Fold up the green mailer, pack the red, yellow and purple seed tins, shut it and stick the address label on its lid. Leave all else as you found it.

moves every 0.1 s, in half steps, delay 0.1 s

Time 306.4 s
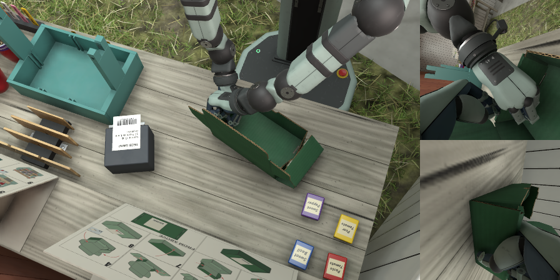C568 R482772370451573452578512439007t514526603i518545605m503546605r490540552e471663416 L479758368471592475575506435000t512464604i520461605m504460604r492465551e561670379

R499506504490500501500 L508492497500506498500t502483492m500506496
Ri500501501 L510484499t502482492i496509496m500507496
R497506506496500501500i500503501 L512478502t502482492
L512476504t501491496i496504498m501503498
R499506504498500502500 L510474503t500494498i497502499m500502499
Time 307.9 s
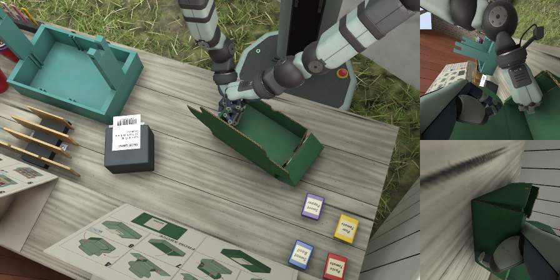C568 R482772370451570448578508438008t514526603i518547605m503546605r490540552e470665415 L492743366479594473596514476000t513460602i521461605m504462603r492464548e576654380

L532494491508464503500
L530496490506464503500t497502500i501498501
L530498490506464503500r500500501
L530498490508464503500i501499500
L530500488507464505500
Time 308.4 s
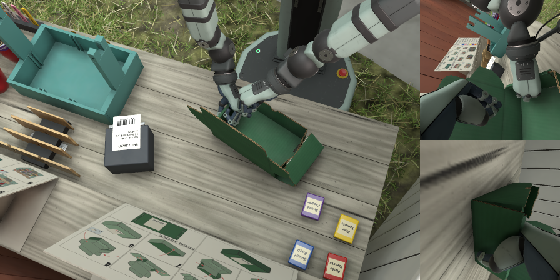C568 R482772370451570448578508438008t514526603i518547605m503546605r490540552e470665415 L500742363485595473598518511000t513460601i522459605m504462604r492465550e582651381

L530502488507464505500
L530506490508464503500t497502500m500497502
L528508490506464503500
L526510488506464503500t497502500i501497501m499497502
L526512488508464503500
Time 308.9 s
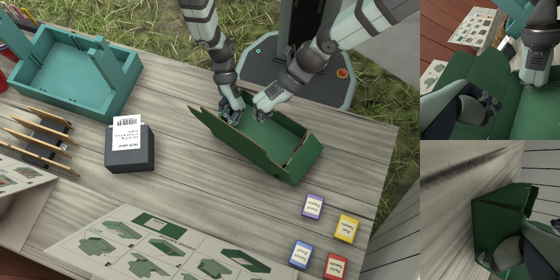C568 R482772370451570449578508438008t514526603i518547605m503546605r490540552e470665415 L509744360490596475587521544000t513461601i522460605m504462604r492465551e583649382

L526512490508462503500t497502500m499496502
L524514489508464503500
L522514489508464503500
L522514491508462503500e474512500
L517514492506462503500
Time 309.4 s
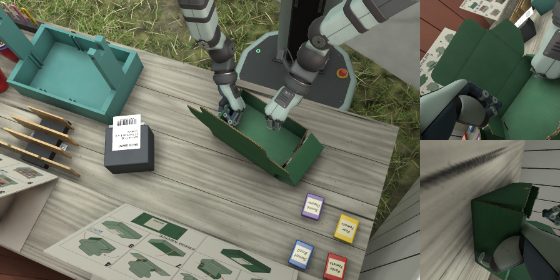C568 R482772370451570448578508438008t514526603i518546605m503546605r490540552e470665415 L515747356494598479569519570000t513461600i522458606m503461604r492465551e578649383

L515514492506464503500
L515510492507464505500
L515510494507464505500m500498501
L513510494508464503500i500499500
L511508496508466503500i500499500
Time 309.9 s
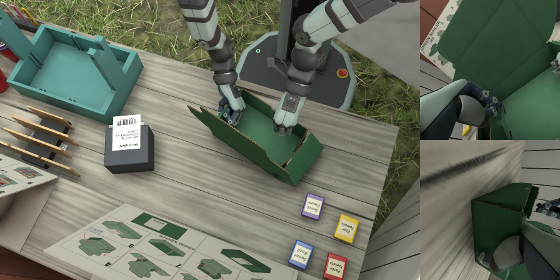C568 R482772370451570448578508438008t514526603i518546605m503546605r490540552e470665415 L520751354496599485537516592000t513461600i522458606m503461604r492465551e570652383

L506504499504478503500i500499500
L502500500i501499500
hold
hold
hold
hold
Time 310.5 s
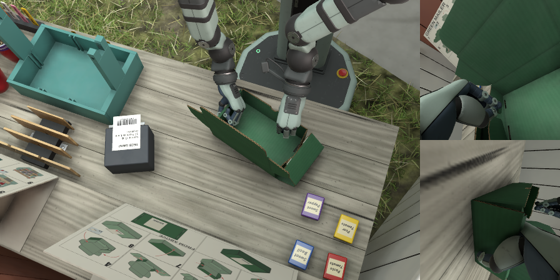C568 R482772370451570448578508438008t514526603i518546605m503546605r490540552e470665415 L521752353497599487524514596000t512461601i522460605m503461604r492465551e566653384

L502500502
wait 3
Lt497503500i502495501
Lt496514504i505479504m500488504r500501505
Lt495542503i504456501m499466505r499496526
Lt496561494i501439490m497441496r497464545
Lt500555487i495449485m499437484r497431535
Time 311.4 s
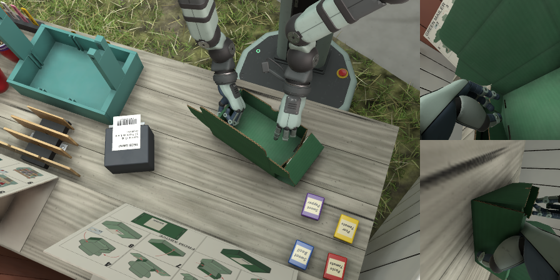C568 R482772370451570448578508438008t514526603i518546605m503546605r490540552e470665415 L521752353497599487524514596035t508484605i527432609m503441609r492466565e566653384

Lt502536484i493468484m500458482r498431515
Lt504517488i496488492r501453493
Lt504507494i497494494m501495494r501481492
Lm501499498r501492495
Li498496495
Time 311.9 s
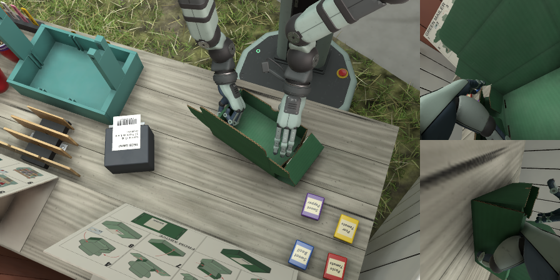C568 R482772370451570449578508438008t514526603i518546605m503546605r490540552e470665415 L521752353497599487524514596081t511531589i520393595m502389592r489393590e566653384

Lt503501500i499497496
Lt500500499i499499497
Lt498499499
Lt499500500i500499498
L502500500t500499500i500498498
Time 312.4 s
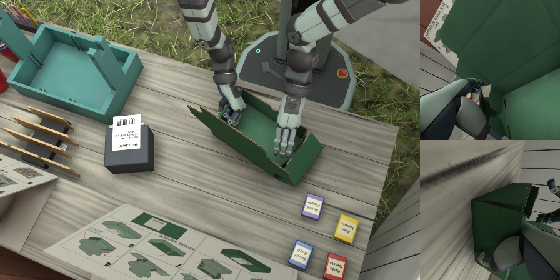C568 R482772370451570449578508438008t514526603i518546605m503546605r490540552e470665415 L521752353497599487524514596081t512531589i518392592m503389591r490389588e566653384

L508508499508504497500t501500500
L514520498517506494500t499500500i500500499
L515530496515504496500t500500499
L509534495
L503530496
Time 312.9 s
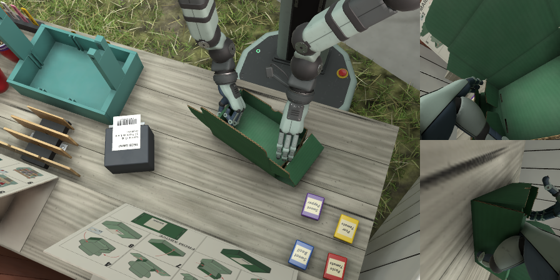C568 R482772370451570449578508438008t514526603i518546605m503546605r490540552e470665415 L523757353499600496527505596081t512531589i518390590m503389591r490389588e570655381

L500526500
L500520500
L500514502r499500500
L500508502
hold
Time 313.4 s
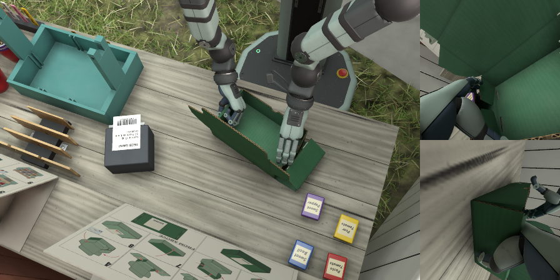C568 R482772370451570449578509437008t514525603i518546605m503546605r490540552e470665415 L524763352499600495527505596081t513531588i518390590m503389591r490389587e569660379

Lm500501500
L500500502
Lt500499502i500502501m501503501r500502502
L500500502498500502500t500496505i500505504m500506504r500505504
L500502502
L500502502498500500500t500496504i500504504m500504504r500505504
Li500504504m500505504r500505504
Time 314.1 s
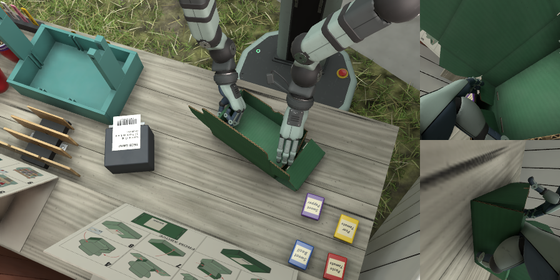C568 R482772370451570449577509437008t514525603i518546605m503546605r490540552e470665415 L523763352498600494527506596081t513529591i518393592m503391592r490391589e568660379

Lt499500500m500506504r500505504
Lt500500499i500502501m500502501r500506504
Lt500498500i500502500m500503500
Lt500494504i500505502m500505503r499502501
Lm500506503
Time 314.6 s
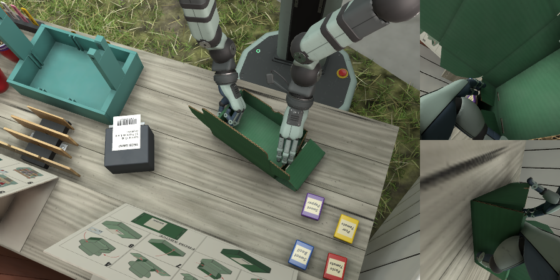C568 R482772370451570449577509437008t514525603i518546605m503546605r490540552e470665415 L523763352498600492527508596081t513527593i518398596m503392594r490397594e568660380

Lt500496503i500503502m500505503r499505503
hold
Lt500497501m500506503r500505504
Lt500497502
Li500501500
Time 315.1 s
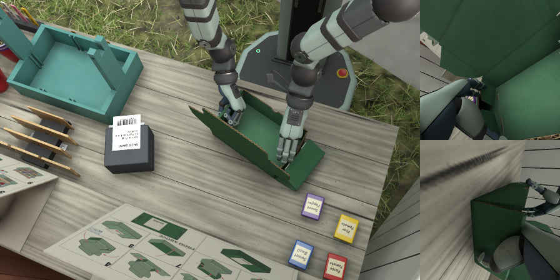C568 R482772370451570449577509437008t514525603i518547605m503546605r490540552e470665415 L523763352498600492528508596081t512524595i518402598m503392594r490401597e568660380

hold
Lr500502500
R500504502500498500500 L501504504t500497502i500501501m500507504r499502501
R500504502503498496500 L503506505
R498502502 L503508505t500496502r500502501
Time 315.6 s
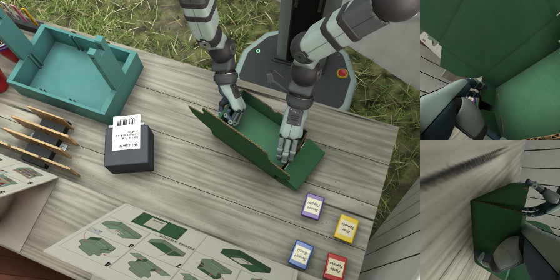C568 R482772370451571450578509438008t514525603i518547605m503546605r490540552e470665415 L523763352498600492528508596081t512523596i518403599m504392594r490402598e568660380

R498502502498500500500 L505510505i500502501m500508504r500503501
Ri500498500 L505510507t500496502
Ri500496499 L505512507t500497501r500502501
L505512507t500499500i500499500
L507512507t500501499
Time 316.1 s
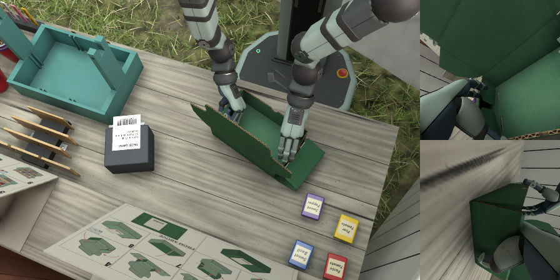C568 R482772370452572450578509438008t513525603i518546605m503546605r490540552e470665416 L524763353498600491527509596081t512520598i518405600m504392595r490403598e567661379

Lt500502499m499508504r499502501
Ri499498500 Lt500504498i500494496m499506503r499497497
Lm499507504r499496497
Li500495497m499508504r499495496
Lm500510505r499493496
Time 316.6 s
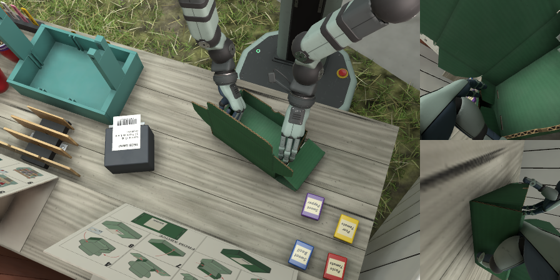C568 R482772370452572450578509438008t513525603i517545606m503546605r490540552e470665416 L524764353498600491528509596081t513523596i518400597m504392594r490401597e567661379

Lm500512505r499494496
Lm500513506
Lm499514506
Lm499514506
Lm499515506r501497499
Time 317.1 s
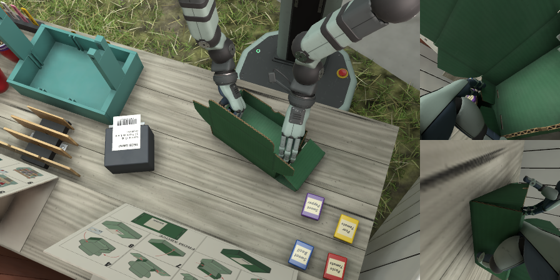C568 R482772370452572450578509438008t513525603i517544606m503546605r490540552e470665416 L525764353498600491527509596081t513524596i518398596m504393595r488396593e567661379

Lm499515506r501498499
Lm499516506
Lm499517506r502499500
Lm499517506
Lm499517506
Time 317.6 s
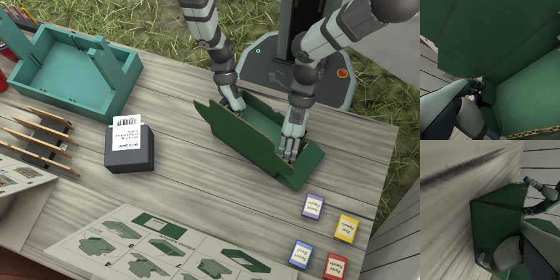C568 R482772370452572450578509438008t513525603i517544606m503546605r490540552e470665416 L524763353498600491527510596081t513524596i518398596m504394596r489396593e567661379

Lm499518506
Lr500500501
Lm500518505r499502501
Lm500519505
hold
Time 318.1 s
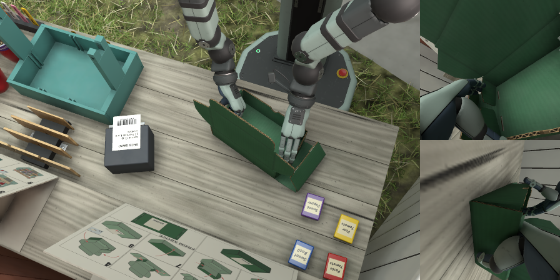C568 R482772370452572450578509438008t513525603i517544606m503546605r490540552e470665416 L524763352498600490527510596081t513523596i518398596m503396597r490396594e567661379

Lt493499501m500511504
Lt494492504
Ri501504501 Lt494489505
Ri502504501 Lt494489504
Lt495490504
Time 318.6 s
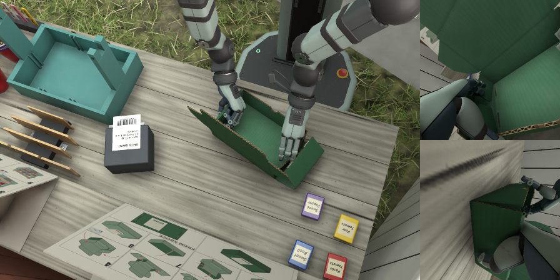C568 R482772370452572450578509438008t513525603i517545606m503546605r490540552e470665416 L525765353499600493527507596081t507518599i518398596m503407601r489397594e568661379

Ri502504500 Lt496492503
Ri500502500
Ri499499499m500499500
Lt500497501
hold
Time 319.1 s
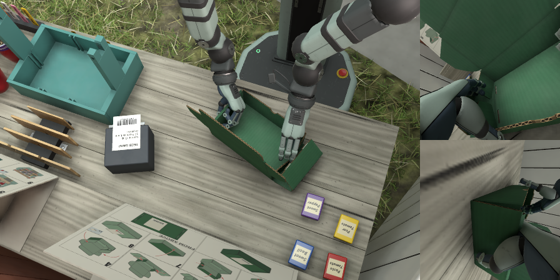C568 R482772370452572450578509438011t513524604i519550606m503547605r490540552e470664416 L525765354499600494527507596081t502509602i518398596m503407601r489397594e568661379

hold
R500504500498506500500i499494499e492510499 L502488502
R500504500496512499500i499493499 L502476502
R500504502496514499500i499493499m500498500 L502472502
R500502500496514501500i499493498m500499500 L502474502
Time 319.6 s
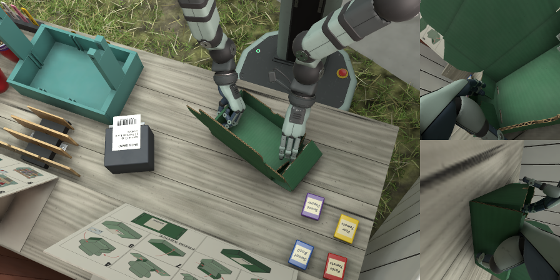C568 R482772370450572452575508434009t513524604i518546606m503546605r490540552e469665416 L525762354499600493527507596081t502507603i518398596m503407601r489397594e569659380

Ri500496498m500501500 L502484502
Ri501504501m500501500
hold
R500504502498502502500 L500498502
Ri500500499
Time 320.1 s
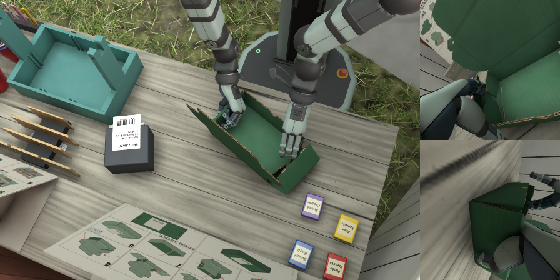C568 R482772370447571454571507430009t513524604i518546606m503546605r490540552e469665416 L525759354499600494527507596081t502507603i518398596m503407601r489397594e570657381

hold
Lt493498499i501505504m500500503r499501502
Lt493510495m501496501
Lt495514493i501503502m500495500
Li501498499m500493499r499498500
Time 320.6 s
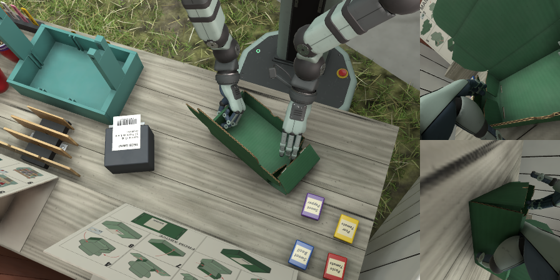C568 R482772370447571454571507430009t513524604i518546605m503546605r490540552e469665416 L525759354499600494527507596081t497507602i518401599m503406603r489397596e570656381

Lm500494499
Lm500495500r499497499
Lm500495500r500498499
Li500499500m500496500
Lm500495499
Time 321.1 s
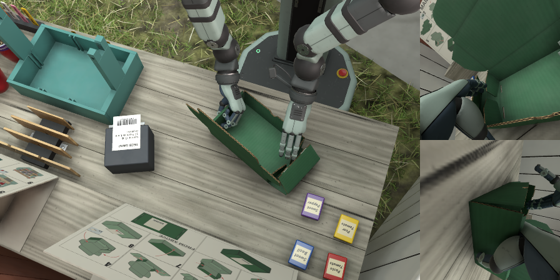C568 R482772370447571454571507430009t513524604i518546605m503546605r490540552e469665416 L525759354499600494527507596081t496520596i519399598m503396602r488395595e570656381

Li500499500m500495499
Li500499500m500496499
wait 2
L492498485496514501500
L482496469493526503500
R502504500 L482500471495520503500e524514485
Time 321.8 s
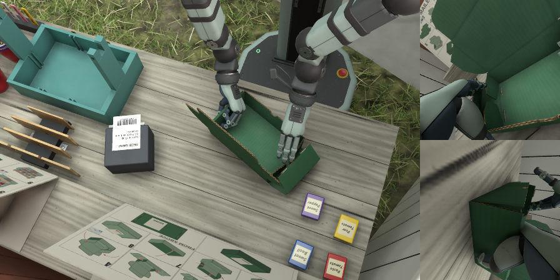C568 R482772370447571454571507430009t513524604i518546605m503546605r490540552e469665416 L524759352498600492534508594081t496520596i519398598m503390600r488394595e571657380

L487508480e508518487
L493514493e497520492
L498518500
L502514502
L505510505
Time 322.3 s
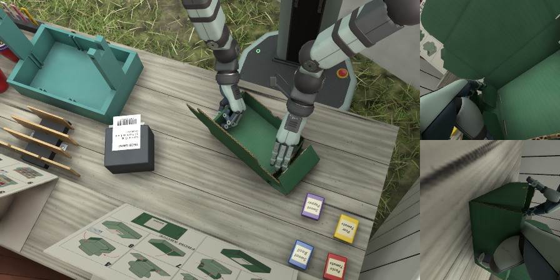C568 R482772370447571454571507429009t513524604i518546605m503546605r490540552e469665416 L521762348496600491539510591081t496520596i519398598m503390600r488394595e573660378

L507510507m500501500
L507510507m501504501
L505508507
Lm500509504
Lm499513507
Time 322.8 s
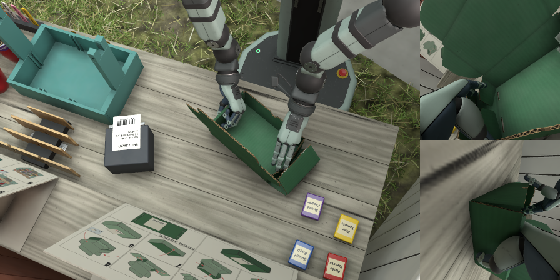C568 R482772370447571454571507429009t513524604i518546605m503546605r490540552e469665416 L522763349496599490539511591081t496520596i519398598m504387597r488394595e573662377

L504504503502500498500m498512506
Lm497511506
Lm497510506
Lm497509506
L505508505
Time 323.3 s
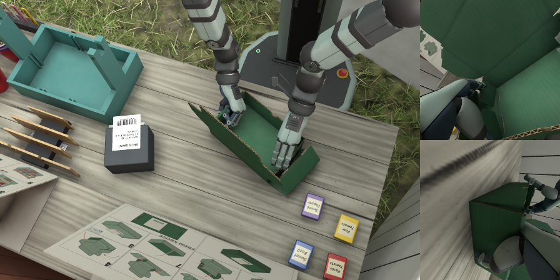C568 R482772370447571454570507429009t513524604i518546605m503546605r490540552e469665416 L522763349495599489540512591081t496520596i519398598m503389599r488394595e573662377

R500504502 L509510507m497511506
L511512508m498512505
L509512505m498511505
hold
L507510505m499511505
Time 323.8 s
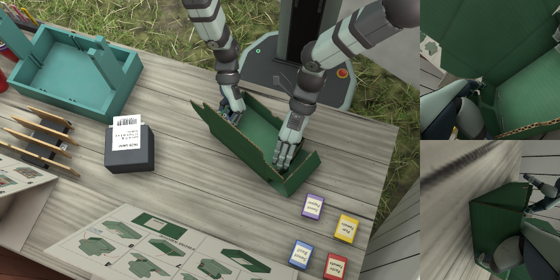C568 R482772370447571454570507429009t513524604i518546605m503546605r490540552e469665416 L522764349495599488540513591081t496520596i519398598m503388599r488394595e573662377

Lm499512506
Lm499513506
Lt501499501m499507504
Lt502491504m500503501
Lt502489505m500506503
Lt501491504m499509504
Lm498513507
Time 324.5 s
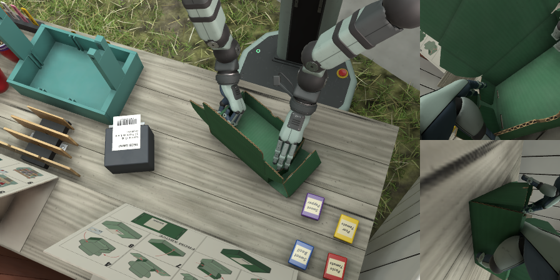C568 R482772370447571454570507429009t513524604i518546605m503546605r490540552e469665416 L523764349495599489540512591081t497513600i519398598m504386597r488394595e573662377

Lt497495501m498514507
Lt495494500m497514507
Lt494492500m496514507
Lt495493500
hold
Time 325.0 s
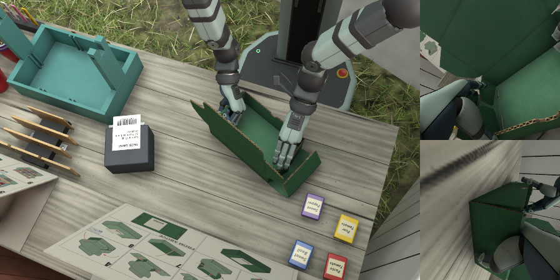C568 R482772370447571454570507429009t513524604i518546605m503546605r490540552e469665416 L523764349495599489540512591081t493507600i519398598m504387598r488394595e573662377

Lm497514506
hold
hold
hold
hold
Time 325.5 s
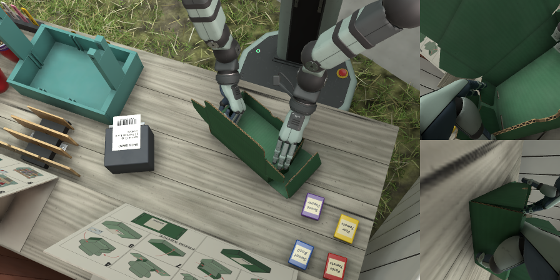C568 R482772370447571454570507429009t513524604i518546605m503546605r490540552e469665416 L523764349495599488540513591081t490504600i519398598m502389599r488394595e573662377

Lt500502500m502503503
Lt500503499m504505504
Lt500504499m504507505
Lt501502499m504510506
Lt500499500m502513507
Lm500514507
Lm499513506
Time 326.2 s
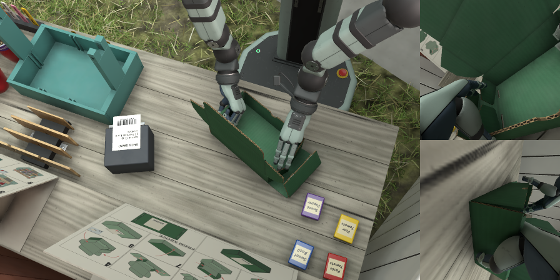C568 R482772370447571454570507429009t513524604i518546605m503546605r490540552e469665416 L523764349495599488539513591081t491507599i519398598m505388599r488394595e573662377

Lm497512506
hold
hold
hold
R500506502496500501500
R500508502493500503500
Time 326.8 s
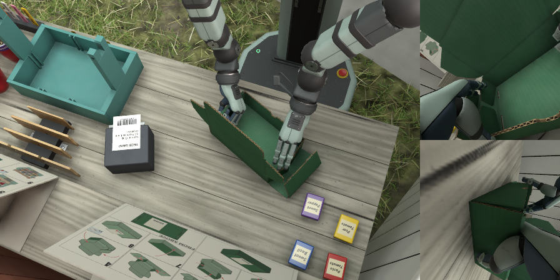C568 R482772370447571454570507429009t513524604i518546605m503546605r490540552e469665416 L523764349495599488540513591081t490506599i519398598m503389600r488394595e573662377

R500510502493500505500
R500512502493500505500
R499514504491500507500
R499516504491500507500
Lm498512506
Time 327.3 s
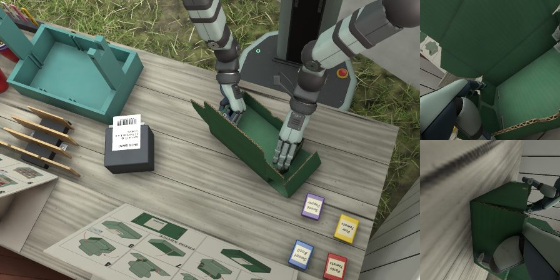C568 R482772370446569451570505429009t514524604i518546605m503546605r490540552e470667415 L523764349495599488540513591081t490506599i519398598m503388599r488394595e573662377

hold
hold
Ri499495498m500496497
hold
Ri499494497
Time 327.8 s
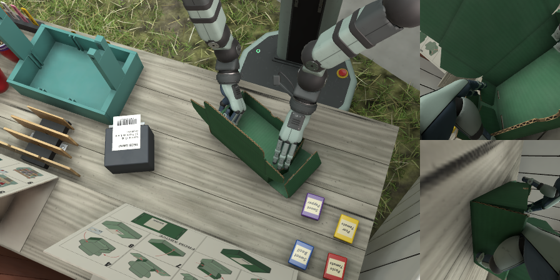C568 R482772370446569452570505429008t514524604i517545605m503544604r490540552e469667415 L523764349495599488540513591081t490506599i519398598m503388600r488394595e573662377

Ri500493496m500497497
Ri500492496m501496497
Ri500491495m501495496
Ri500500501m500500501
hold
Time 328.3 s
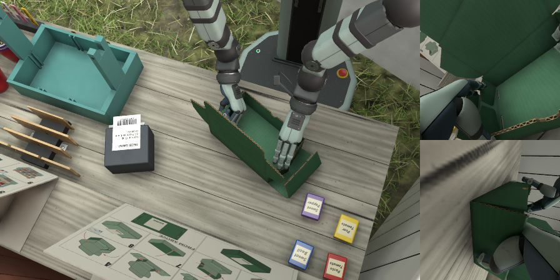C568 R482772370446569452570505429005t514523604i518541603m504542602r490540552e470667415 L523764349495599488540513591081t490506599i519398598m503389600r488394595e573662377

Ri499500501m499501502
hold
Ri499498499
Ri499497498m500499499
hold
R497516504
R497518504
R497520504
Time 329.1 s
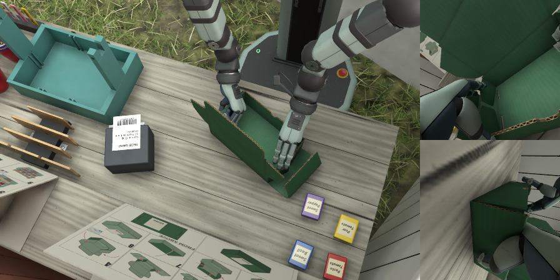C568 R482772370446569452570505429006t513524604i516542603m503543603r490540552e470667415 L523764349495599488540513591081t490506599i519398598m503389600r488394595e573662377

R497522504
hold
Lm498512506
hold
hold
